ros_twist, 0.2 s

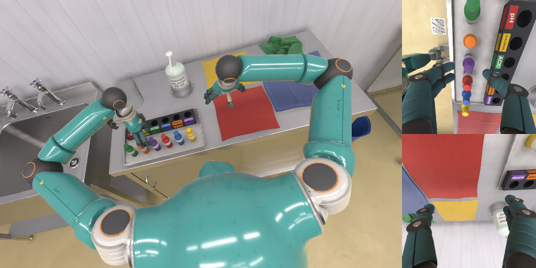R 460 -119 1079, 43 1 -90, 0 100 1, 126, tips 0 -75 146, 12 74 147, -12 74 147. L 403 231 1024, 1 -1 -100, 100 0 1, 52, tips 0 35 146, 12 -34 147, -12 -34 147. Base. Camera -56 -32 1665, 53 5 -85, -18 -97 -18

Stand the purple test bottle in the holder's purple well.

right_twist: {linear: {x: 0.000, y: 0.000, z: 0.000}, angular: {x: 0.00, y: 0.00, z: 0.00}}
right_gripper: {position: 0.126}
right_thumb: {thumb_x: 0.000, thumb_y: 0.000, thumb_z: 0.000}
right_index: {index_x: 0.000, index_y: 0.000, index_z: 0.000}
right_middle: {middle_x: 0.000, middle_y: 0.000, middle_z: 0.000}
left_twist: {linear: {x: 0.000, y: -0.013, z: -0.046}, angular: {x: 0.00, y: 0.00, z: 0.00}}
left_gripper: {position: 0.043}
left_thumb: {thumb_x: 0.000, thumb_y: -0.023, thumb_z: -0.001}
left_index: {index_x: 0.000, index_y: 0.027, index_z: 0.000}
left_middle: {middle_x: 0.000, middle_y: 0.027, middle_z: 0.000}
cmd_vel: {linear: {x: 0.000, y: 0.000}, angular: {z: 0.00}}
